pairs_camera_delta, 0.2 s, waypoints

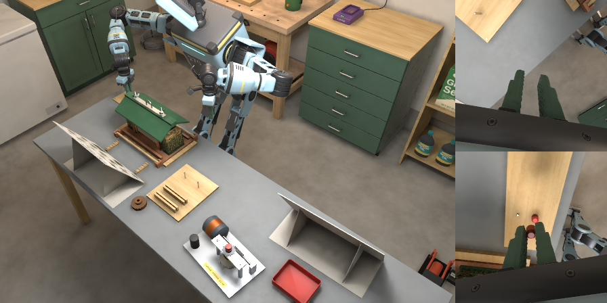R -562 -344 2232, 3 70 71, 36 -67 65, 13. L -70 -165 1731, 3 70 71, 18 -70 69, 20. Base. Camera 1440, -3 -70 -72

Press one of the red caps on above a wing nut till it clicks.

R: position x=+9 y=-3 z=-32 rotation rx=-0.2 ry=-6.3 rz=-6.4 grip=-6 | L: position x=+0 y=+1 z=+0 | base forward=+0 left=+0 turn_left=+0.0
